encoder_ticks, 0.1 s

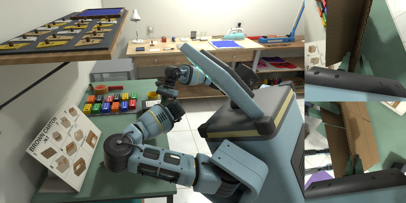R joints 119 28 -70 91 -79 84 -28, 540 -38 195, -1 47 -88, 100 4 1, 3. L joints 133 36 -90 132 -119 96 6, 489 124 182, 66 4 -75, -75 -1 -66, 30. Torso joints 349. Base. Camera -38 693 802, 57 -64 -51, -76 -65 -4
3402,2363,1250,3084,1152,3001,1727,3,3557,2458,1026,3551,690,3135,2116,30,349,0,0,2048

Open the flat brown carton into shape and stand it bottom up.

3399,2363,1251,3081,1154,2999,1725,0,3557,2458,1026,3551,690,3134,2116,0,349,0,0,2048
